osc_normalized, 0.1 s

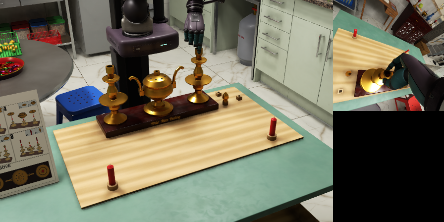R 414 130 259, 0 0 -100, 90 -44 0, 13, tips 14 26 125, 16 64 125, 6 45 69, -10 42 62, -21 40 56. Base. Camera 1680 -517 809, -80 32 -50, 38 92 -3

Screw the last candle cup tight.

[0.000, 0.000, 0.000, 0.000, 0.000, 0.000, 0.74, -0.014, -0.066, 0.012, -0.012, 0.063, 0.015, 0.000, 0.000, 0.000, 0.000, 0.000, 0.000, 0.000, 0.000, 0.000, 0.000, 0.000, 0.000]
